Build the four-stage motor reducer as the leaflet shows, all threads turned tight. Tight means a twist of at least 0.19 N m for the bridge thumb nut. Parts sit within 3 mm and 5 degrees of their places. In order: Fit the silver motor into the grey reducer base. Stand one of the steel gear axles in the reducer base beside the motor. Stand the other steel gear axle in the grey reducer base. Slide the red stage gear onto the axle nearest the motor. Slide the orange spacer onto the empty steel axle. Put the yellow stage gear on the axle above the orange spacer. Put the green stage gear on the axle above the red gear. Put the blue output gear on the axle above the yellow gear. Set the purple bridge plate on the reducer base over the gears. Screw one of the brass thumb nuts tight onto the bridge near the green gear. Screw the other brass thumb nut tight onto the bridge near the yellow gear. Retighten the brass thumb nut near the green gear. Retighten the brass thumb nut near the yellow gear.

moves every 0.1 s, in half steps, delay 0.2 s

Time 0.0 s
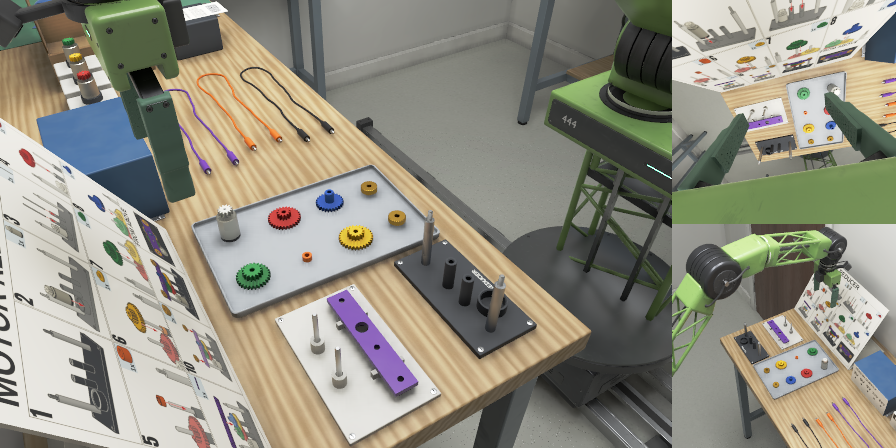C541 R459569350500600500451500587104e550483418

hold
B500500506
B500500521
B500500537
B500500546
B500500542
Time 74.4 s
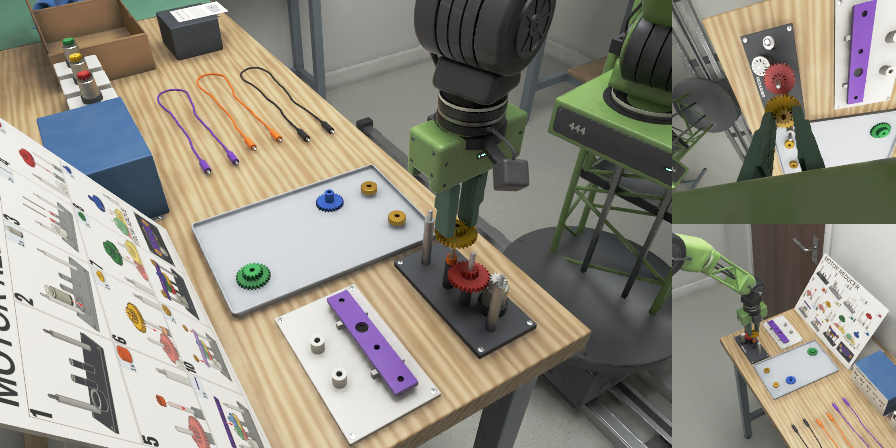C541 R530606364500600500415500447022e585460422

R500510500
R500510500
R500510500
R500510500
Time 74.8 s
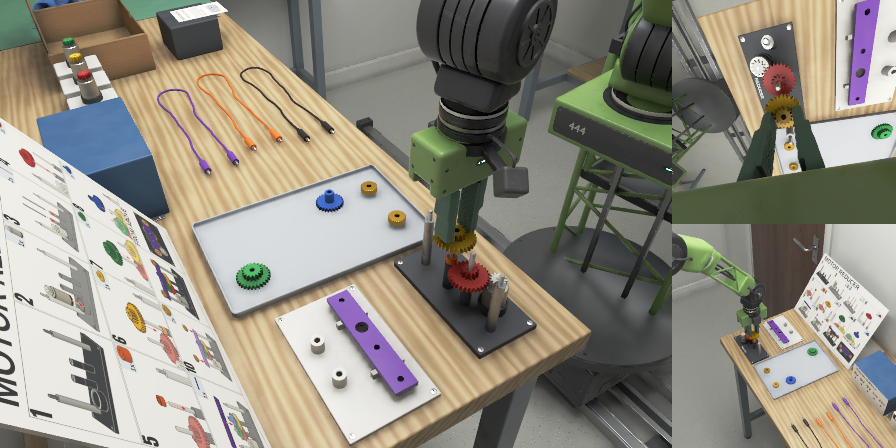C541 R530608364500600500415500447022e585461421

R500512500
R500510500
R500510500
R500510500
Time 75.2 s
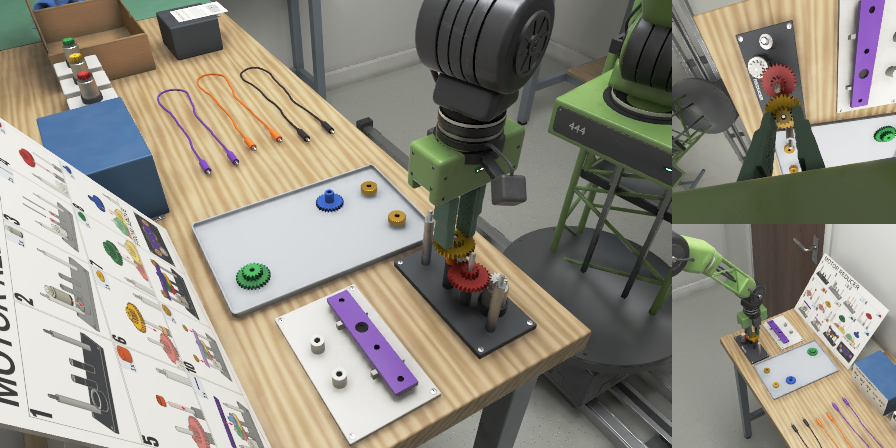C541 R530611364500600500415500447022e584462420

R500510500
R500510500
R500510500
R500510500
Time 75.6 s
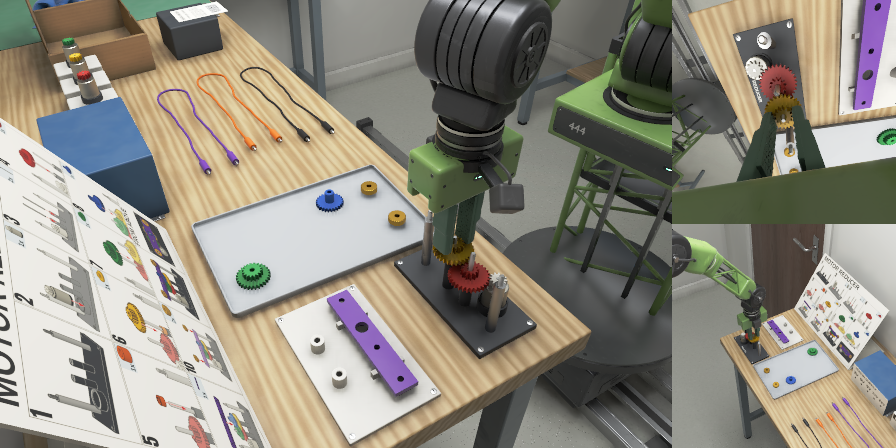C541 R530613364500600500415500447022e583463419

R500508500
hold
R500502500
hold
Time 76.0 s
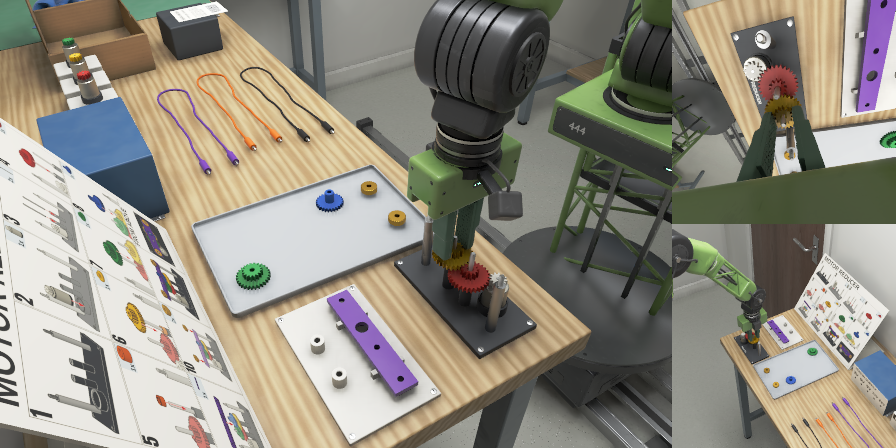C541 R530615364500600500415500447022e582463418

hold
R500502500500500500510
R500502500500500500509
hold
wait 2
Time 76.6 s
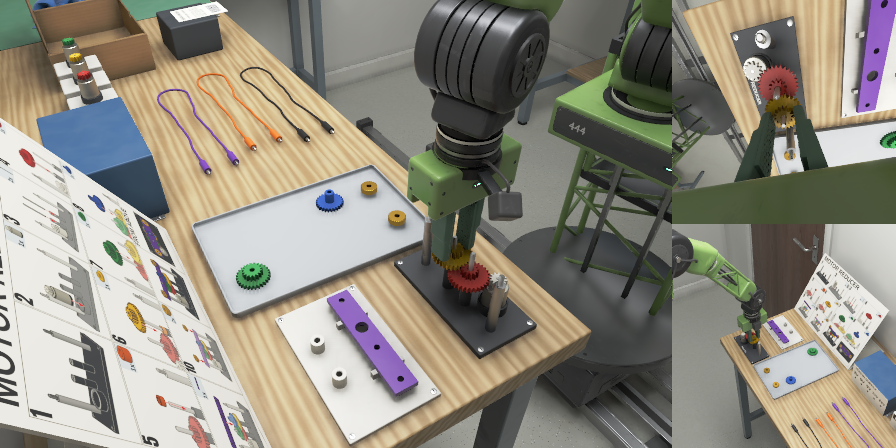C541 R530615364500600500415500447030e582463418

hold
R500488500
R500474500
R500460500
R494456500500500500506
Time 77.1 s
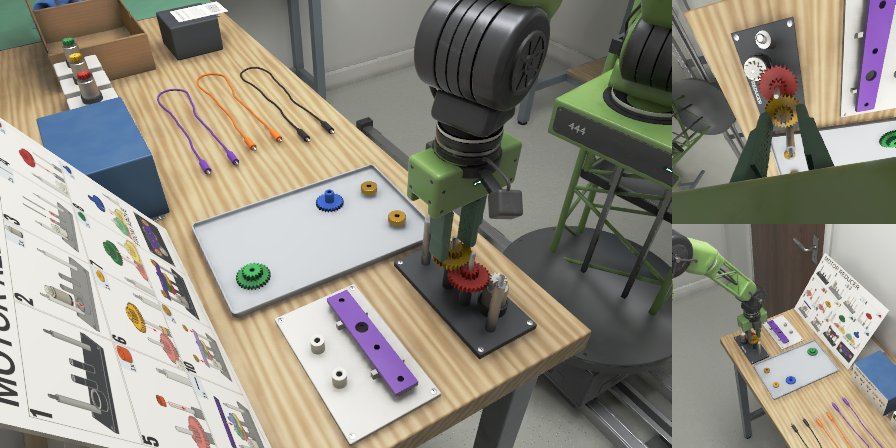C541 R530614364500600500415500447031e582463418

R462462505
R424474508500502500500
R400492510
R394506512500502500500
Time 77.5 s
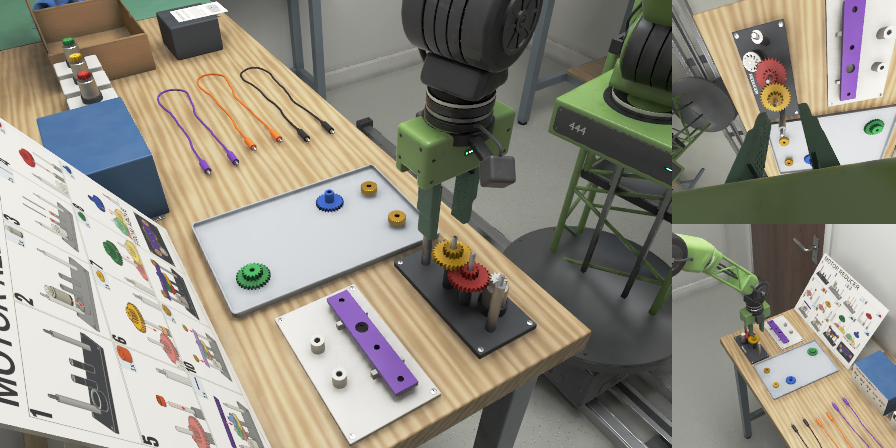C541 R524605364499600500415499447037e584460423

R390518512
R390522512500502500500
R392526510500504500500
R394530510
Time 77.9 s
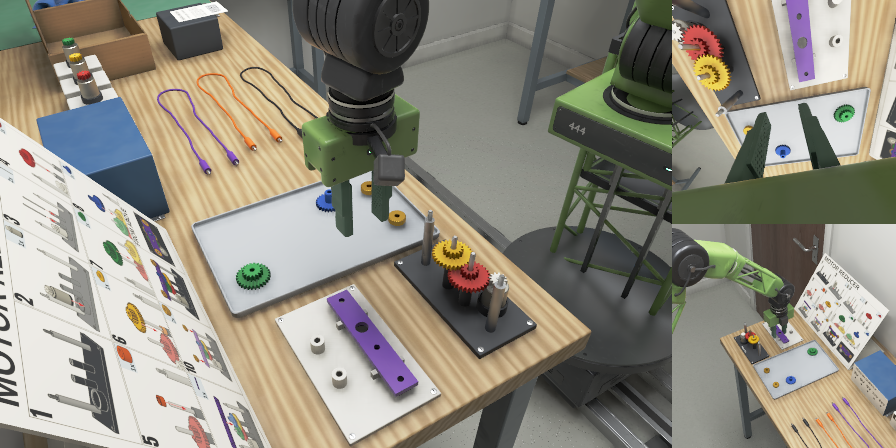C541 R504606367500600500414500448037e571467423

R398536510500502502500
R404540510500502502500
R424542508
R450538505500502502500
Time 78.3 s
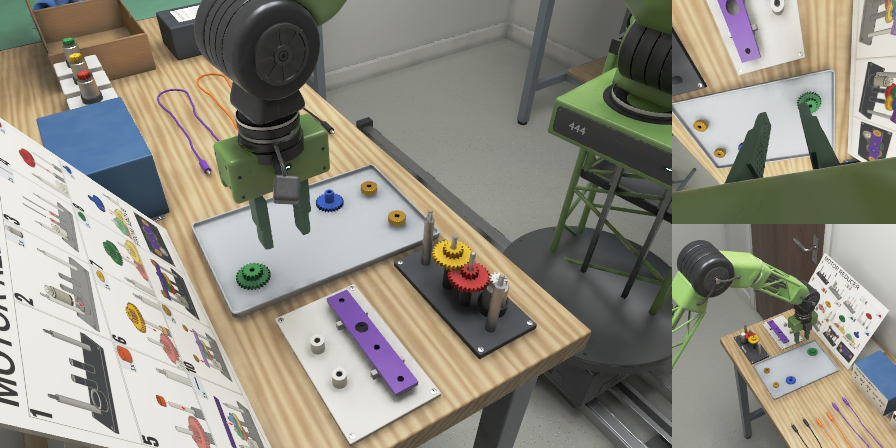C541 R481612369500600500413500450037e555477421

R478522502
R494508500
hold
hold
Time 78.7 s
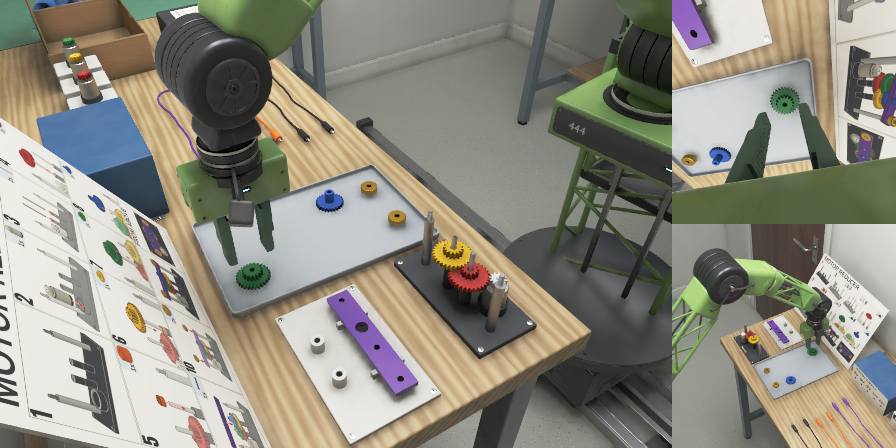C541 R469620370500600500413500451037e545485420

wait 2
R498518498
R498536498
R498538498
R500524500
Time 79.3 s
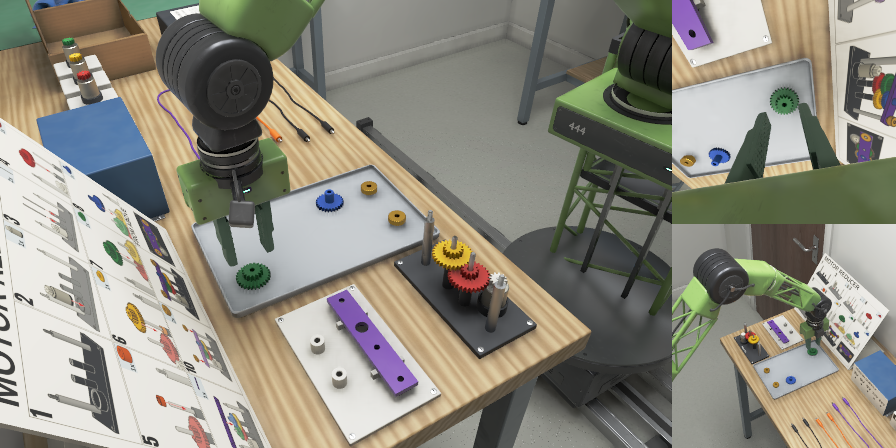C541 R469621370499600500413500451037e545486420

R500516500
R500514500
hold
hold
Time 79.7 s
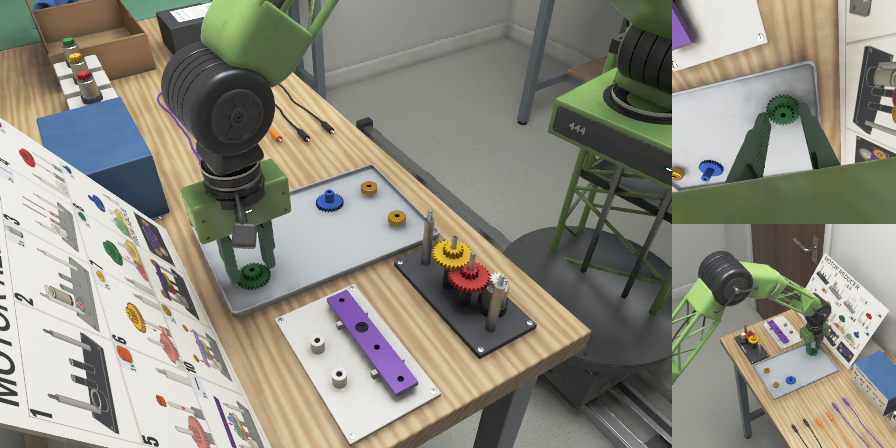C541 R469627370500600500413500451037e542489418

R500500500500500500463
hold
hold
hold
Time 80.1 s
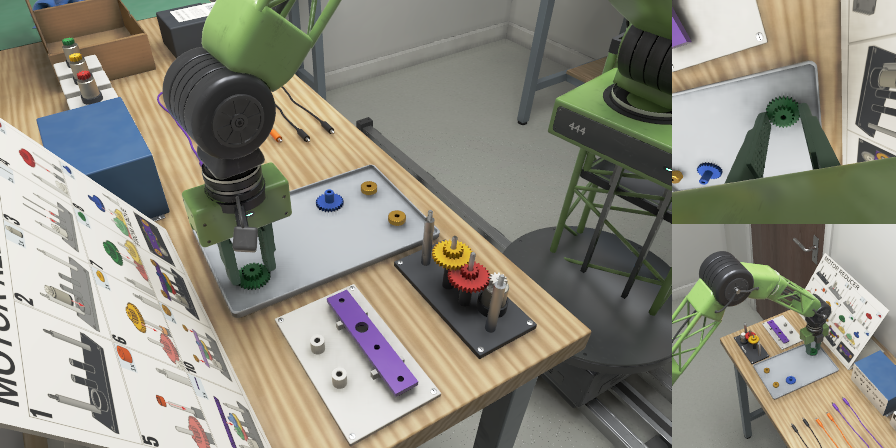C541 R469628370499600500413500451035e542489418

hold
hold
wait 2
R500488500
R500476500
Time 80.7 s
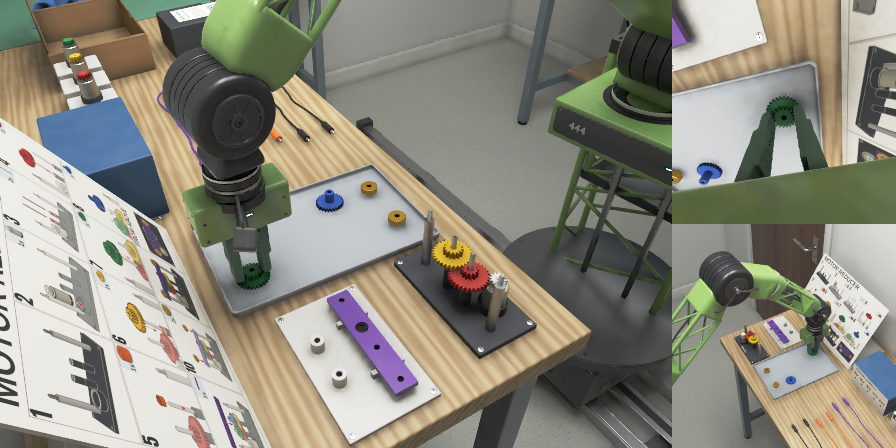C541 R469628370500600500413500451025e542489418

R500464500
R504458500
R528448495
R554444489
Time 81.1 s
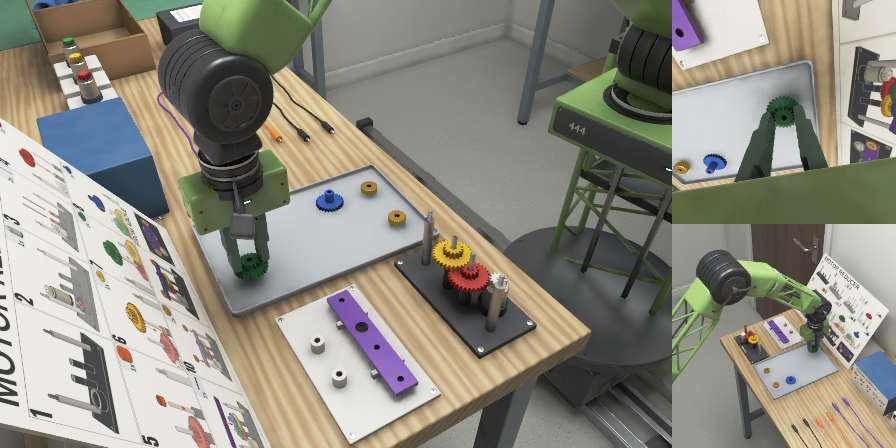C541 R469623370500600500413500451025e544487419

R576452484500502498500
R584462482
R590466482500502500500
R592470482500502500500
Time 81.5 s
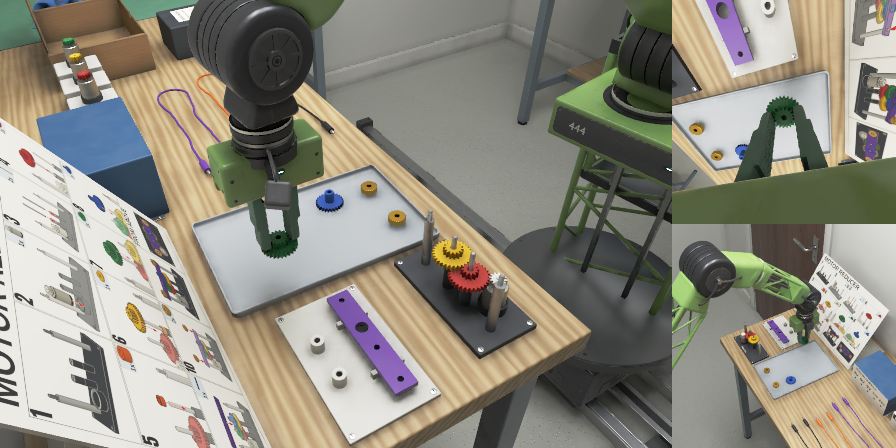C541 R479613368500600500412500452025e554478421

R592472482
R592476482
R594478480500502498500
R594480480
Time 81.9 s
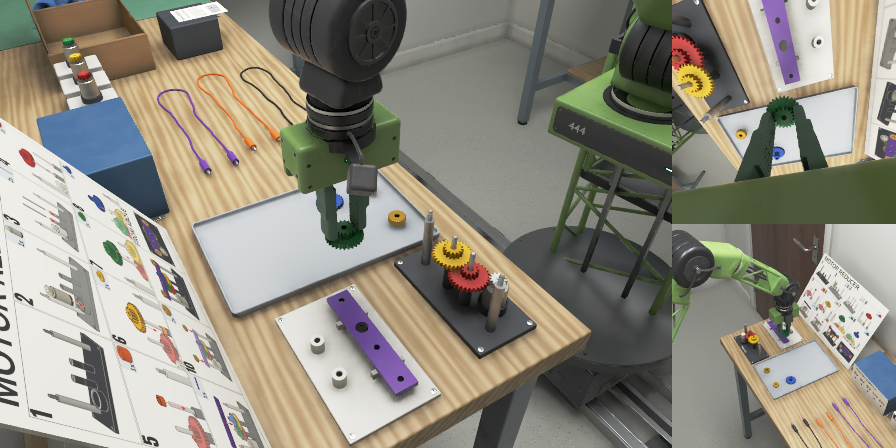C541 R499606364499600500412499453025e568469421

R594486480
R594490482
R584504482500502500500
R570516486
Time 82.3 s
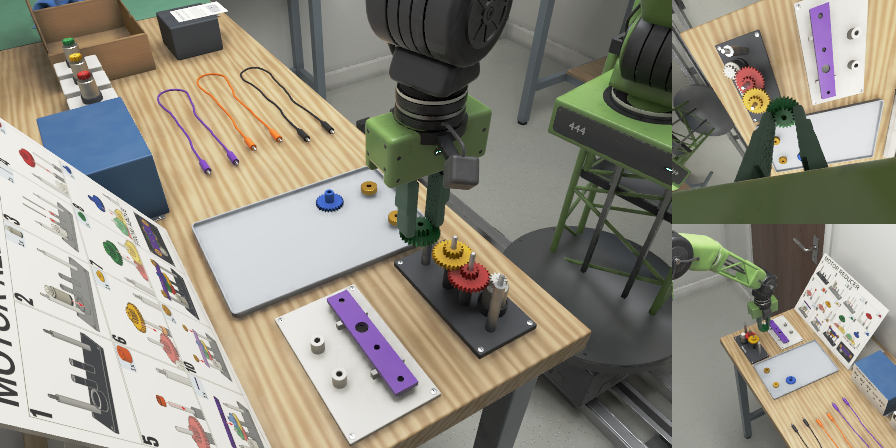C541 R519602360500600500411500454025e581462421

R540520491
R514516498
R500510500
hold
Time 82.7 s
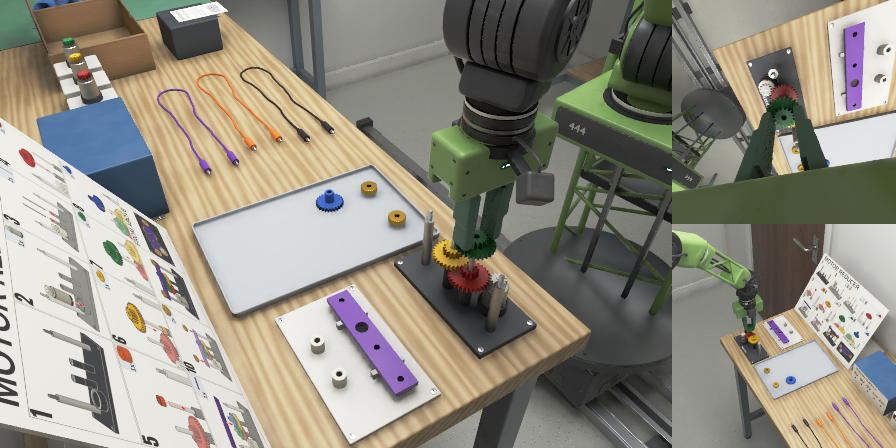C541 R534605357499600500411499454025e588460419

hold
hold
R500504500
R500506500
R498508500
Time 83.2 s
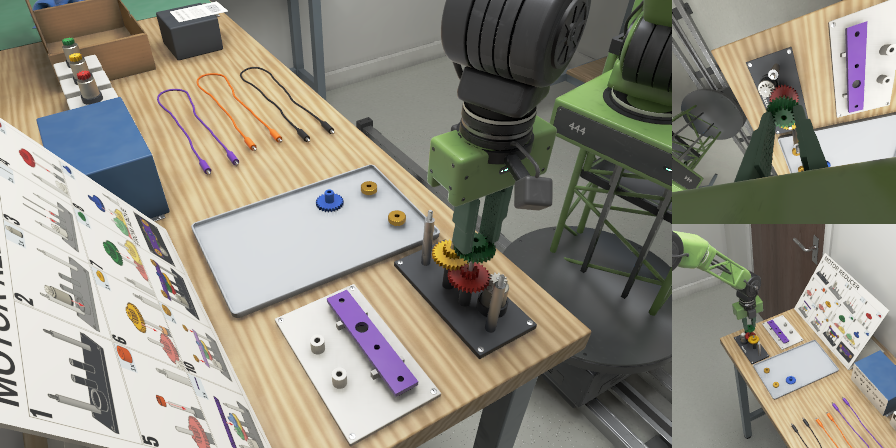C541 R534606357500600500411500454025e588461419

R500510500
R500512500
R500512500
R500510500
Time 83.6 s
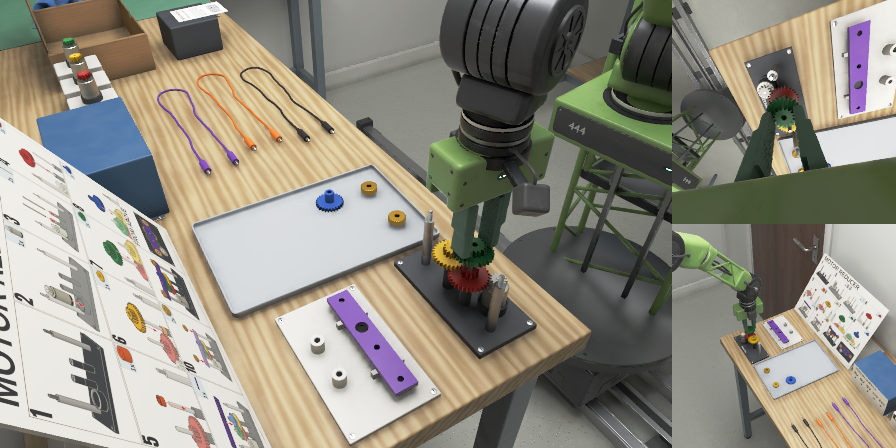C541 R534607357500600500411500454025e587461418

R500510500
R500510500
R500510500
R500510500
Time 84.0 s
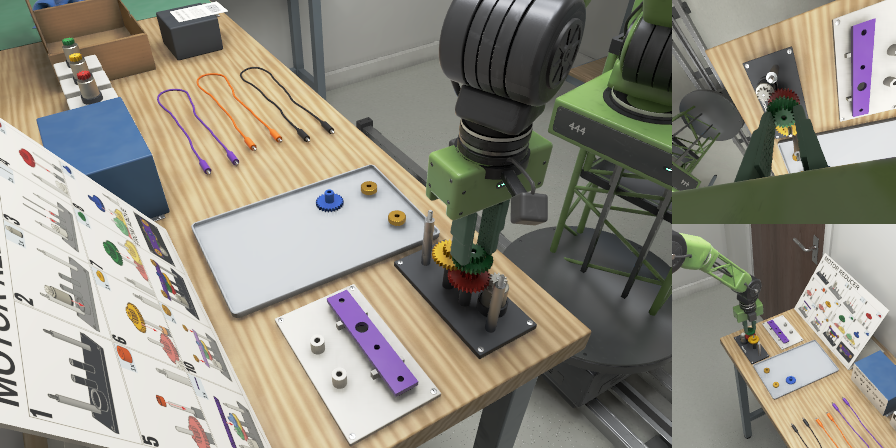C541 R534610357500600500411500454025e586462417

R500510500
R500510500
R500510500
hold
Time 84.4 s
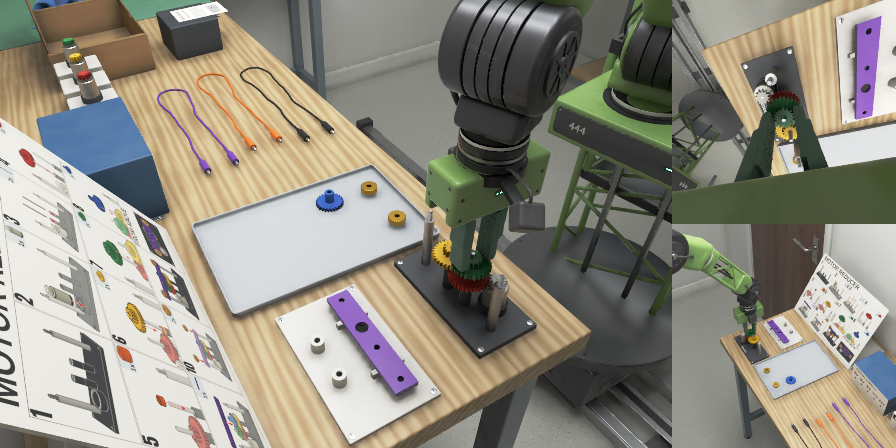C541 R534612357500600500411500454025e585463416

hold
R500500500
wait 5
R500500500500500500510
R500500500500500500509
hold
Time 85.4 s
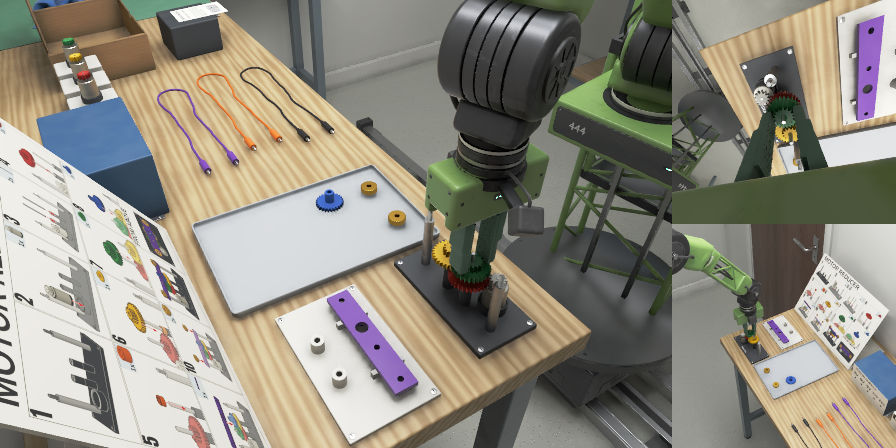C541 R534613357500600500411500454025e585464415

hold
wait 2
R500492500
R500482500
R500470500
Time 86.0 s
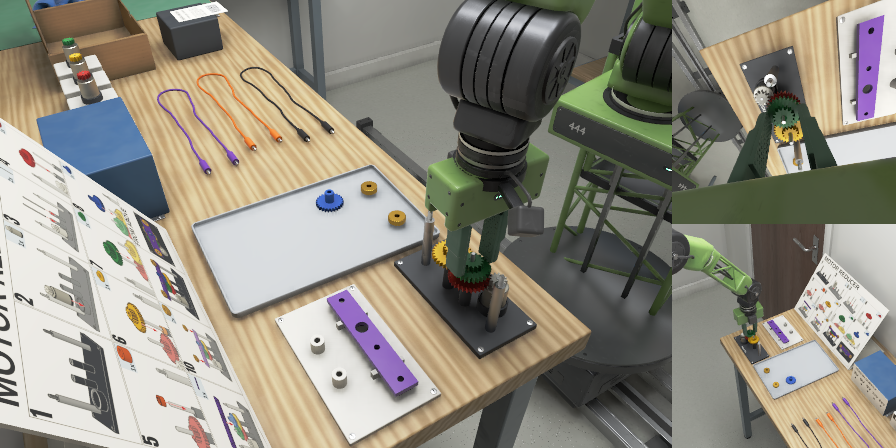C541 R534613357500600500411500454034e585464415

R496464504500500500490
R479466526
R457476553
R443490569500498500500
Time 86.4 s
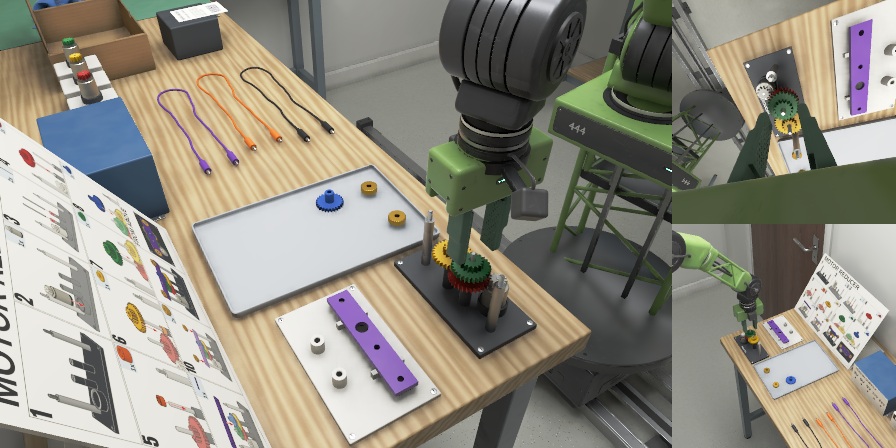C541 R534607357500600500411500454034e587461418

R440502575
R438512575
R438516575
R438518575500498500500
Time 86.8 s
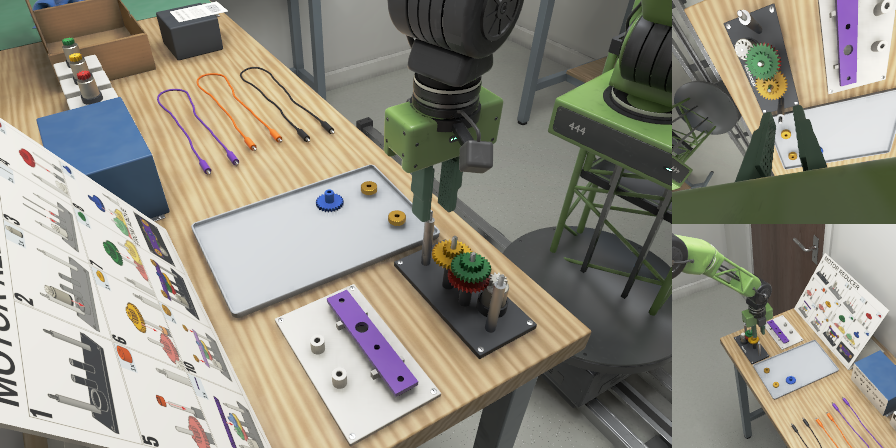C541 R524604369500600500411500454024e582459427

R438520575
R440526575502498500500
R440528573
R441532569
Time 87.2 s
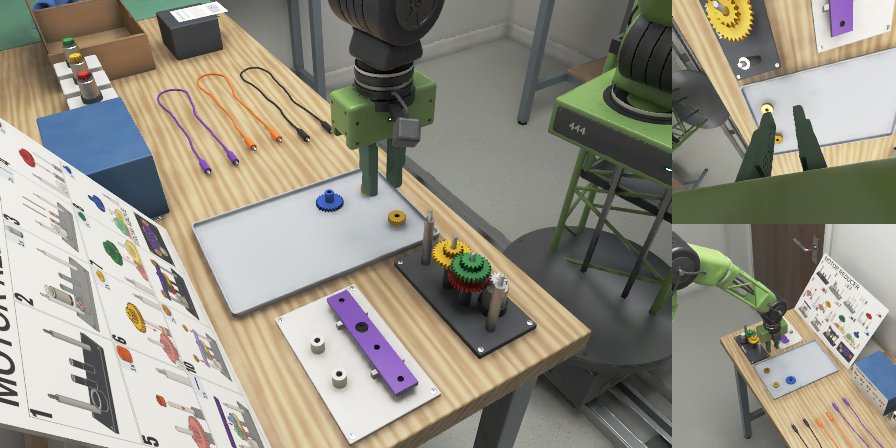C541 R511608385500600499412500453024e573461434

R445536565500498502500
R459538549
R475534533
R488520514
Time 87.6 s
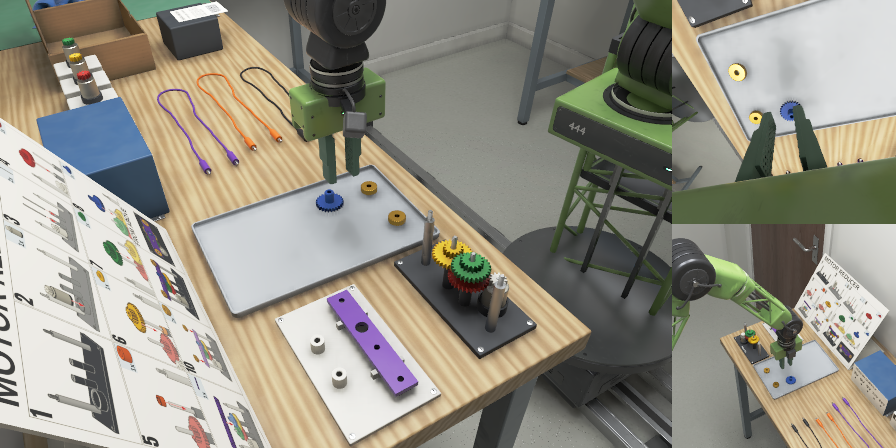C541 R498614401500600500412500452024e562465440

hold
R500500500
hold
hold
